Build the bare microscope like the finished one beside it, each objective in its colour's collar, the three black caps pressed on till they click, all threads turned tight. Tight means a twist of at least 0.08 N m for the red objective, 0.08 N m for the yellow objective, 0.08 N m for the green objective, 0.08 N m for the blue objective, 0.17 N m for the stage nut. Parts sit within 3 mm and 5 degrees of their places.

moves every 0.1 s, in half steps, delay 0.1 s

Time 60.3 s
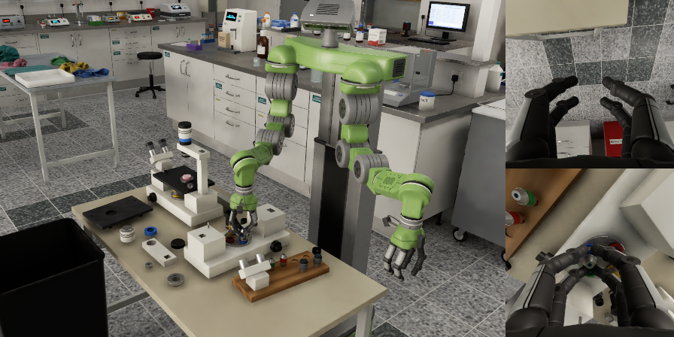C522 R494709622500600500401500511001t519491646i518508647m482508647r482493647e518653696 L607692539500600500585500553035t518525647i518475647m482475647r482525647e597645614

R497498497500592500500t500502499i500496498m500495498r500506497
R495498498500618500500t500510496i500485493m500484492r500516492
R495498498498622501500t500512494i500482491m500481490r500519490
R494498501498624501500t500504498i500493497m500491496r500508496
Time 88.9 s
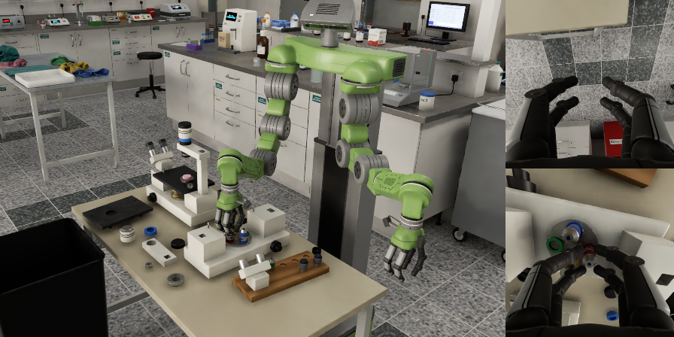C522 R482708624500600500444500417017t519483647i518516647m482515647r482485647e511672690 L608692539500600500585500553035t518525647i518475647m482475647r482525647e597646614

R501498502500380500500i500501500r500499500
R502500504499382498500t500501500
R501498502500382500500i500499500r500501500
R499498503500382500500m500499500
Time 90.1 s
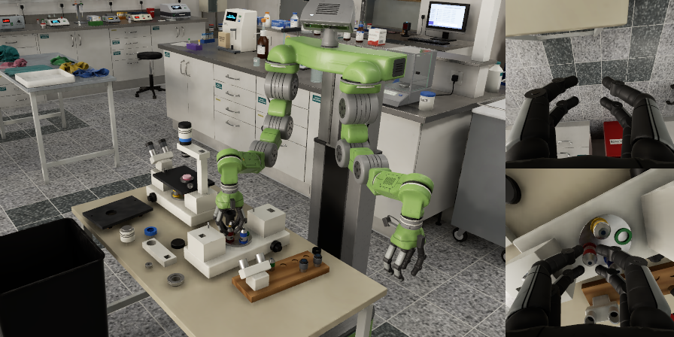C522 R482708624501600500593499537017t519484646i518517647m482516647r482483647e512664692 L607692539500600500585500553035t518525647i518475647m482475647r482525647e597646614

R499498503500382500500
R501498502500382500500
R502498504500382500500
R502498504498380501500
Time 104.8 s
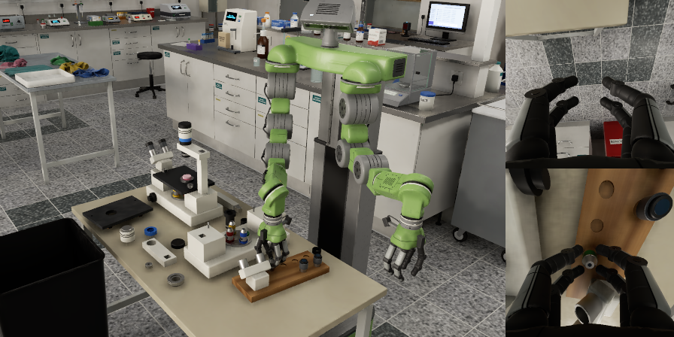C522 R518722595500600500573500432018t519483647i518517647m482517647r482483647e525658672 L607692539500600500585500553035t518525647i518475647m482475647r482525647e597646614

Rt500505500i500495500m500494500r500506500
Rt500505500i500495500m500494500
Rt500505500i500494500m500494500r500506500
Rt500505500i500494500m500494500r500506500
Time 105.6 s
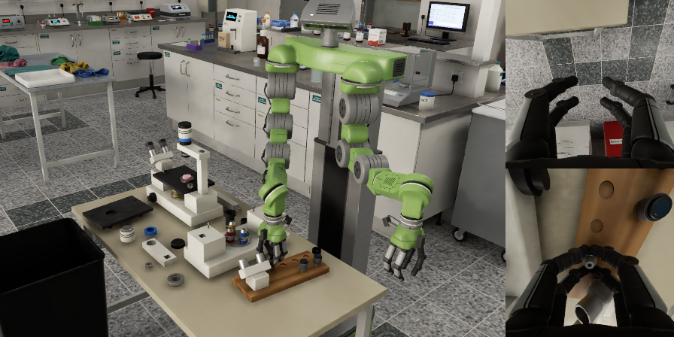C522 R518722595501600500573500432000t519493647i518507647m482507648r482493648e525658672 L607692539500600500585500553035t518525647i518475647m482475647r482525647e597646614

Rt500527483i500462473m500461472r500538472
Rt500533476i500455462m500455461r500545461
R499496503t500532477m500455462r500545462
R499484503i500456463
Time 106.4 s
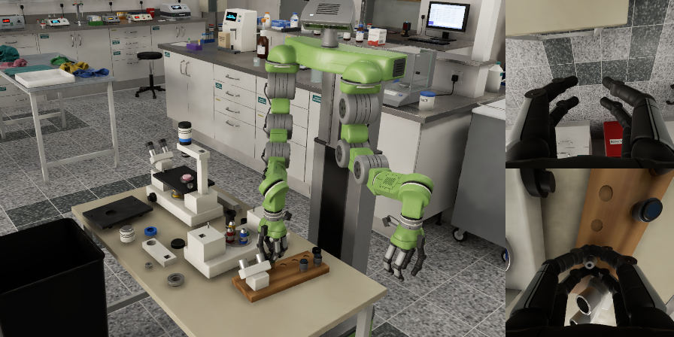C522 R518717596501600500577499436000t519496646i518505646m482504646r482495646e525657673 L607692539500600500585500553035t518525647i518475647m482475647r482525647e597646614

R507452534501418502500
R504456538500410500500
R500458539502408499500
R494458540502406499500
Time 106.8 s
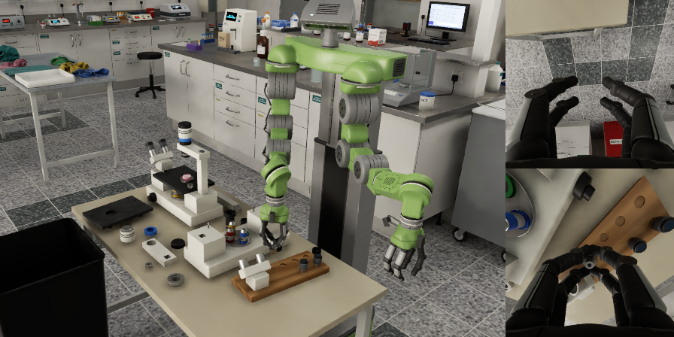C522 R519707602500600499599500484000t519496646i518505646m482504646r482495646e526656678 L607692539500600500585500553035t518525647i518475647m482475647r482525647e597646614

R492460541500406500500
R489462544500406500500
R489464544503408501500
R484464542501408502500
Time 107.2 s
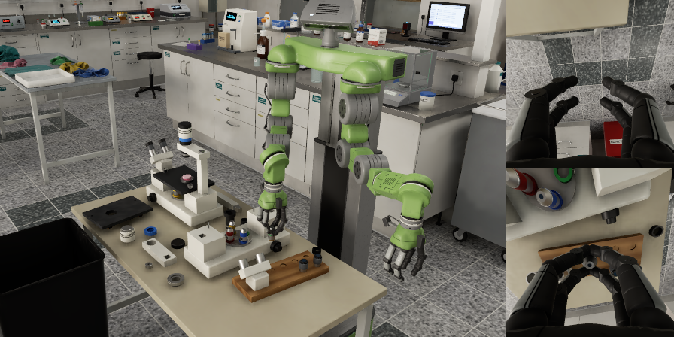C522 R518699610501600499588500548000t519496646i518505646m482504646r482495646e525653686 L607692539500600500585500553035t518525647i518475647m482475647r482525647e597646614

R482466543501406502500
R478470543503406501500
R474472545502406499500
R471478544502408499500e492488532
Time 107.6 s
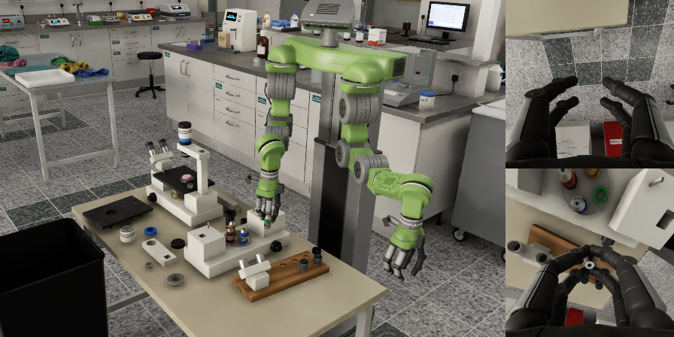C522 R514692618500600500540500592000t519496646i518505646m482504646r482495646e525647693 L607692539500600500585500553035t518525647i518475647m482475647r482525647e597646614

R468484545500408500500e493508527 Le501500497
R464494542500408500500
R463504539500406500500
R463516534501406502500
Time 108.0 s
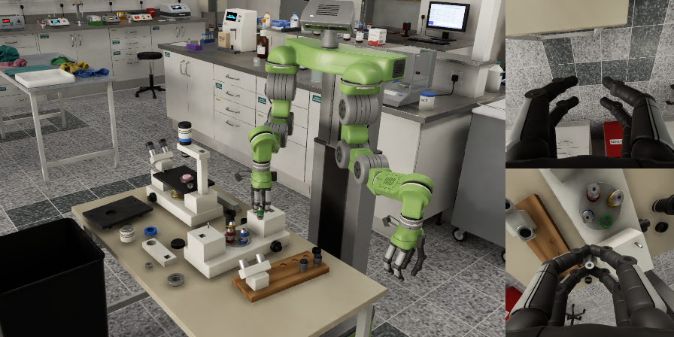C522 R508689627501600499476501597000t519496646i518505646m482504646r482495646e523647700 L607692539500600500585500553035t518525647i518475647m482475647r482525647e597646614

R465528529501406502500
R467536524501408502500
R469540518500408500500
R474542516500412500500
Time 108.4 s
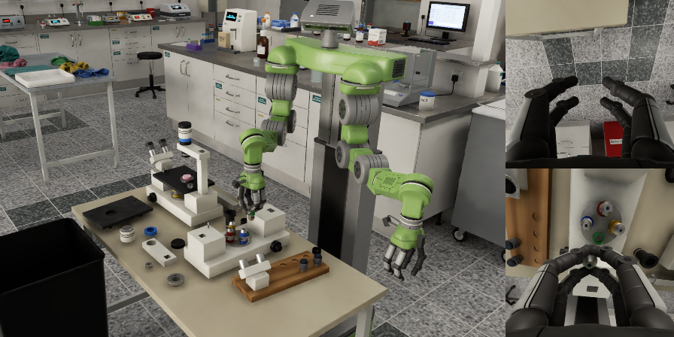C522 R500694632500600500422500562000t519496646i518505646m482504646r482495646e522647705 L607692539500600500585500553035t518525647i518475647m482475647r482525647e597646614

R479538512500422500500
R488524508501450502500
R495508504
hold
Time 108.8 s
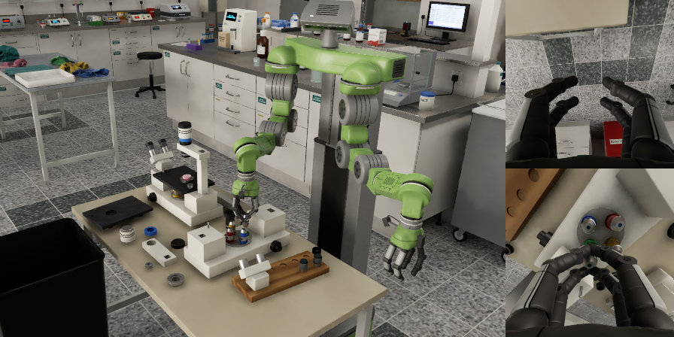C522 R496702634500600501401500514000t519496646i518505646m482504646r482495646e521648707 L607692539500600500585500553035t518525647i518475647m482475647r482525647e597646614

hold
R499502503497488499500e500512500 Le499498498
R499504503499476498500
R500506504500470500500
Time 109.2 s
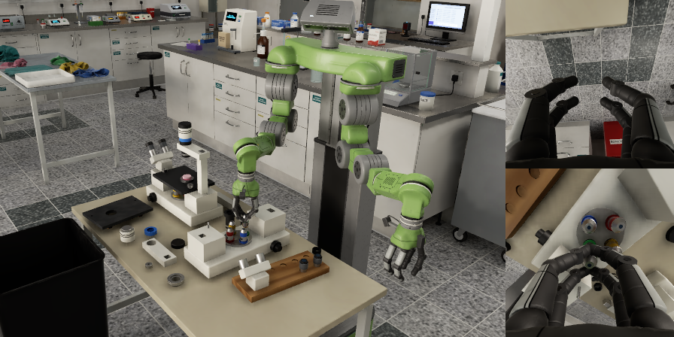C522 R496702634500600500400500510000t519496646i518505646m482504646r482495646e521649707 L607692539500600500585500553035t518525647i518475647m482475647r482525647e597646614

R501504502500470500500
R502508504500472500500
R501506502500474500500
R501510502500482500500
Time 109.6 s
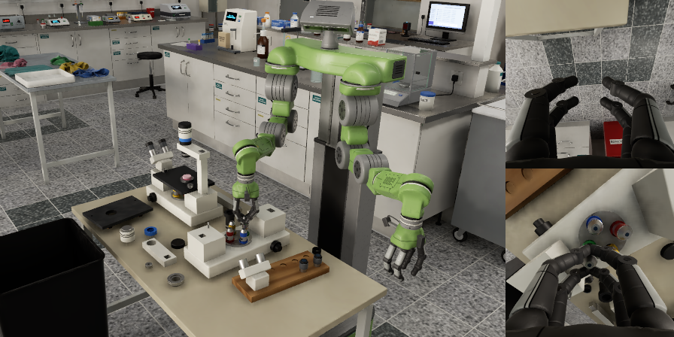C522 R496704634500600500401500489000t519496646i518505646m482504646r482495646e521649707 L607692539500600500585500553035t518525647i518475647m482475647r482525647e597646614

R501514502
R499516503
R500514504
R499510503
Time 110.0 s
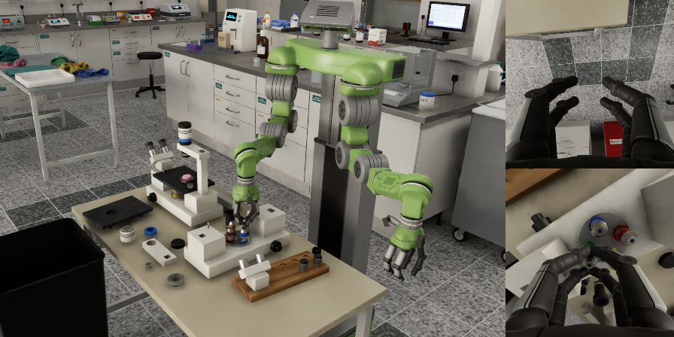C522 R496706634500600501402500481000t519496646i518505646m482504646r482495646e521650707 L607692539500600500585500553035t518525647i518475647m482475647r482525647e597646614

R501508502
R501506502
R502504504
hold
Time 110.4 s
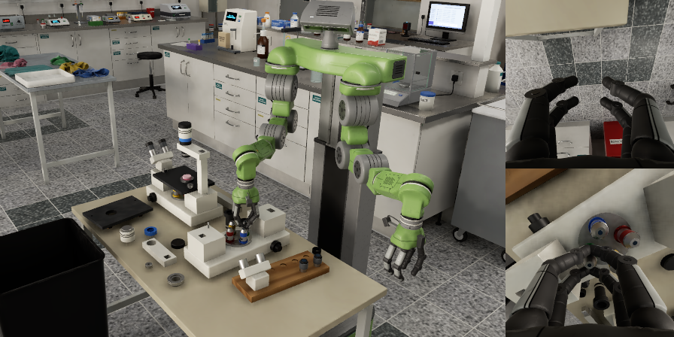C522 R496709634500600500402500481000t519496646i518505646m482504646r482495646e521651707 L607692539500600500585500553035t518525647i518475647m482475647r482525647e597646614

hold
R501498502498548501500
R501498502498594501500
R501498502500618500500
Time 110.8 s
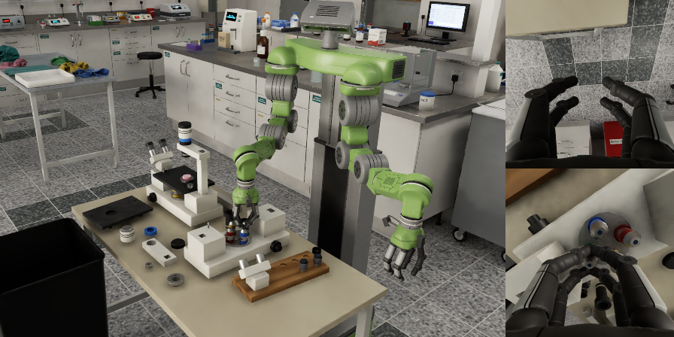C522 R496709634500600500400500492000t519496646i518505646m482504646r482495646e521652707 L607692539500600500585500553035t518525647i518475647m482475647r482525647e597646614

R499498503499620498500
R499498503500620500500
R499498503500618500500
R498498501500620500500
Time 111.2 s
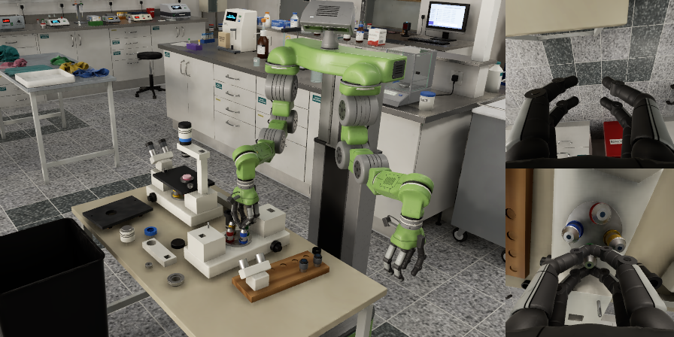C522 R496709634500600500428500569000t519496646i518505646m482504646r482495646e521656707 L607692539500600500585500553035t518525647i518475647m482475647r482525647e597646614

R496498502500620500500
R497498503500620500500
R497498503500620500500
R497500503500620500500
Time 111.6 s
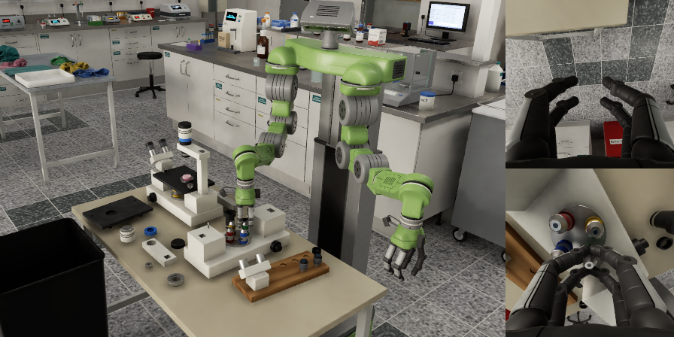C522 R496709635501600500504500600000t519496646i518505646m482504646r482495646e521661706 L608692539500600500585500553035t518525647i518475647m482475647r482525647e597646614

R498500505501618502500
R498498505501620502500
R498498505500620500500
R500500504500620500500
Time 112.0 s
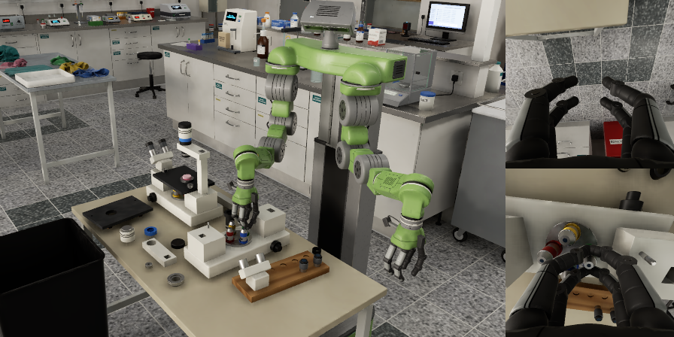C522 R496709635500600500578500563000t519496646i518505646m482504646r482495646e520665706 L608692539500600500585500553035t518525647i518475647m482475647r482525647e597646614

R501500506500620500500
R502500505500620500500
R502500505500620500500e498506495
R502500505502620499500e498498496
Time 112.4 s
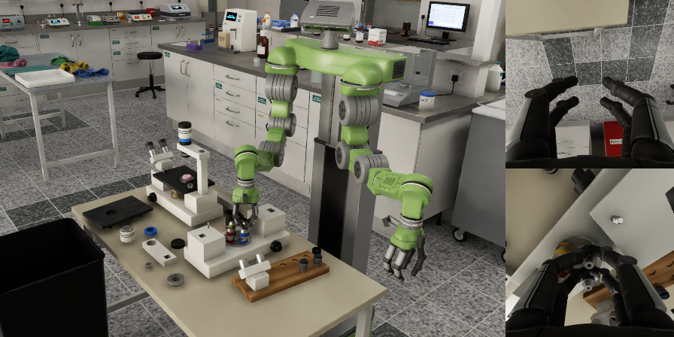C522 R496709634500600499599500483000t519496646i518505646m482504646r482495646e520670705 L607692539500600500585500553035t518525647i518475647m482475647r482525647e597646614

R502498505502620499500e498498496
R503500503500620500500e498500496
R503500503500620500500e499500498
R503500503500620500500e498498496
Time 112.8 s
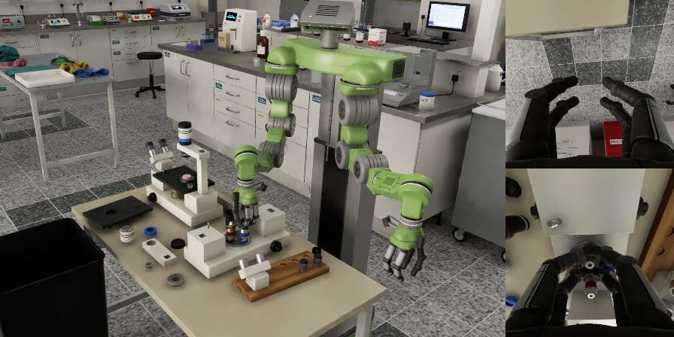C522 R496709634500600500553500415000t519496646i518505646m482504646r482495646e520670704 L607692539500600500585500553035t518525647i518475647m482475647r482525647e597645614

R503500501499620498500e498500496
R503498501500620500500e499500498
R503498501500618500500e498500496
R502498499500618500500
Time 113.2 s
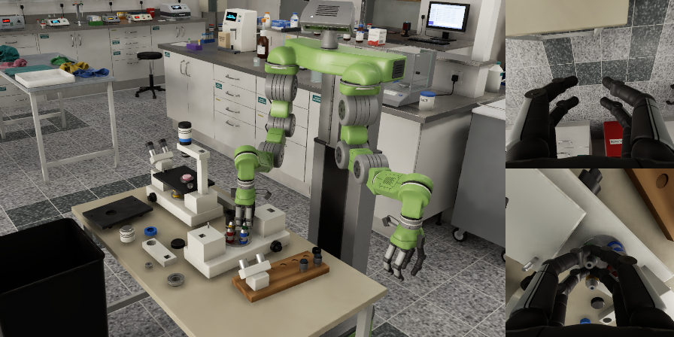C522 R496709634500600500470500404000t519496646i518505646m482504646r482495646e520670704 L607692539500600500585500553035t518525647i518475647m482475647r482525647e597645614

R502500499499612498500
R503498501499574498500
R503498501500530500500
hold
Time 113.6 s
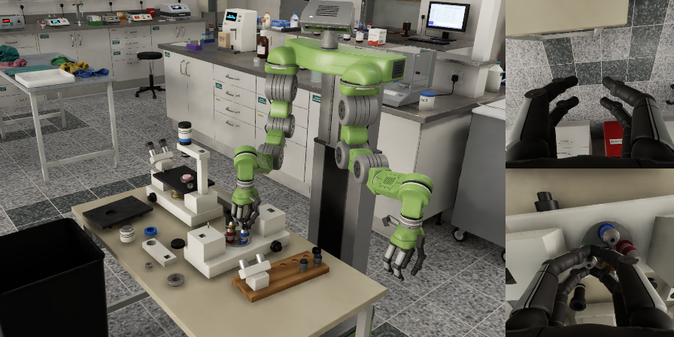C522 R496709634500600500415500448000t519496646i518505646m482504646r482495646e520672703 L607692539500600500585500553035t518525647i518475647m482475647r482525647e597645614

hold
R502496504500448500500t500530478i500457464m500457463r500544463
R500494504500398500500t500522486i500466476m500467476r500534476
R500494504498374501500t500503496i500490493m500491493r500510493
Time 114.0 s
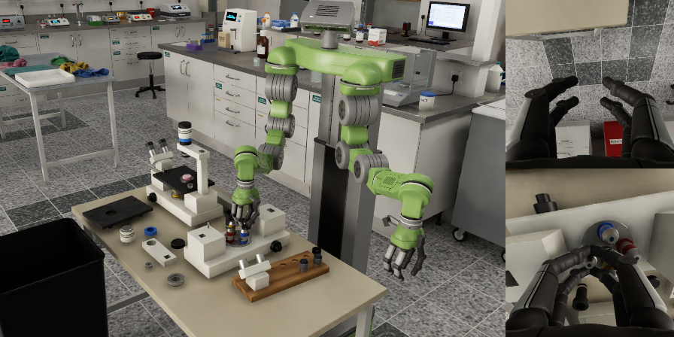C522 R496709634500600500419500441000t519496645i518505646m482504646r482495646e520671703 L607692539500600500585500553035t518525647i518475647m482475647r482525647e597645614

R499496503499374498500t499489501i500509500m500510500r500491500
R499498503500374500500t500489501i500511501m500512501r500489500
R501498502500374500500
R502500504500374500500t500496501
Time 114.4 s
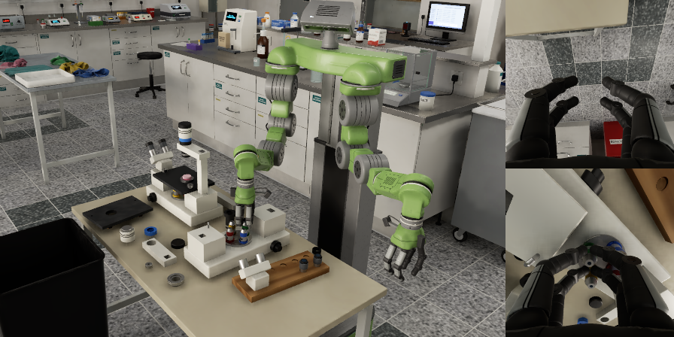C522 R495708634500600500495500400007t518488646i518510646m482511646r482489646e520667704 L608692539500600500585500553035t518525647i518475647m482475647r482525647e597645614

R501498502500374500500
R499500503500374500500
R501498502500374500500
R500498504500376500500
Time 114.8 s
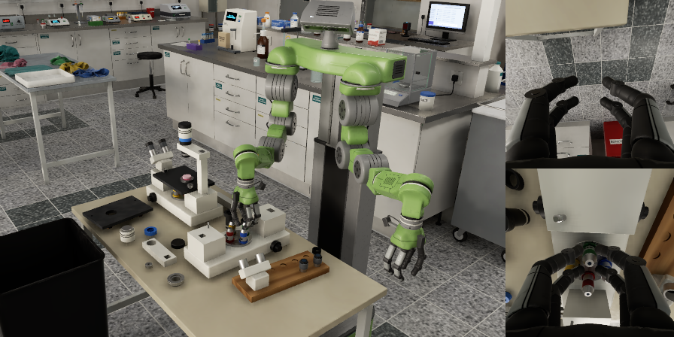C522 R496708634500600500575500434016t519484647i518516647m482516647r482484646e520664705 L607692539500600500585500553035t518525647i518475647m482475647r482525647e597645614

R501500502500376500500
R501500502500374500500
R501500502498374501500
R500498504498374501500
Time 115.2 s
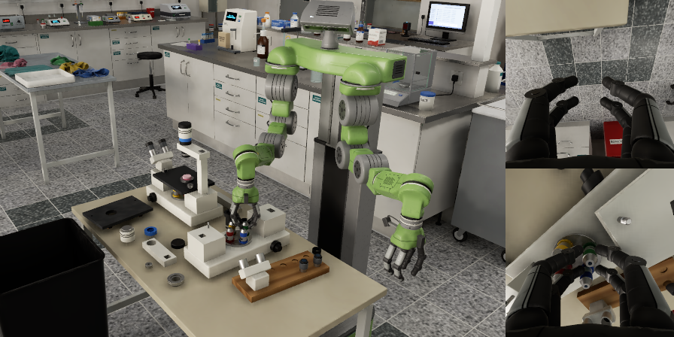C522 R496708634500600500599500516016t518484647i518516647m482516647r482484646e521660706 L607692539500600500585500553035t518525647i518475647m482475647r482525647e597645614

R499498503500376500500
R501498502500374500500e499490498
R501498502500374500500
R501500502500374500500e500502500 Le499498498
